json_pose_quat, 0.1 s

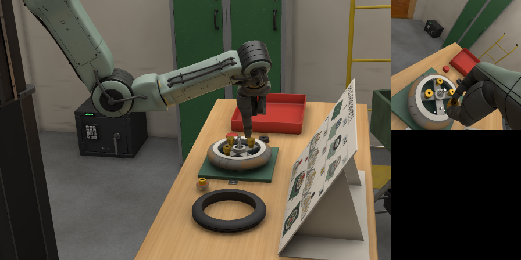R 470 325 131, 0 0 -100, -36 93 0, 6, tips 20 38 149, 21 73 150, 8 53 76, -14 51 68. Camera 1049 -1080 804, -42 81 -41, 89 45 -5
{"arm": {"position": [0.470, 0.325, 0.131], "rotation": [0.000, -0.183, 0.983, 0.001], "gripper": 0.006, "thumb": [0.020, 0.038, 0.149], "index": [0.021, 0.073, 0.150], "middle": [0.008, 0.053, 0.076], "ring": [-0.014, 0.051, 0.068]}}

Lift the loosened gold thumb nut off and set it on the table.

{"arm": {"position": [0.482, 0.302, 0.130], "rotation": [0.000, -0.054, 0.999, 0.001], "gripper": 0.000, "thumb": [0.021, 0.053, 0.144], "index": [0.023, 0.059, 0.145]}}
